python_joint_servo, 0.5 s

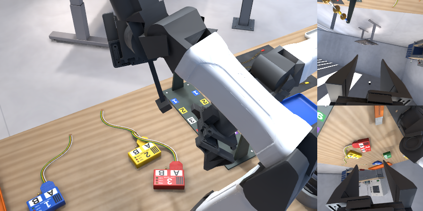R joints 80 34 61 49 106 21, 179 213 138, 36 51 -78, -81 59 1, 68. L joints -9 -23 89 55 61 -13, 357 270 345, 81 -37 -46, 38 92 -6, 63. Camera -134 587 757, 57 -43 -70, -61 -79 -1
right.servo_j([1.402, 0.599, 1.061, 0.860, 1.845, 0.373])
right.gripper.move(0.068)
left.servo_j([-0.151, -0.401, 1.556, 0.963, 1.066, -0.224])
left.gripper.move(0.063)

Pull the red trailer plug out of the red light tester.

right.servo_j([1.362, 0.773, 1.017, 0.723, 1.783, 0.350])
left.servo_j([-0.174, -0.372, 1.473, 0.916, 0.907, -0.402])
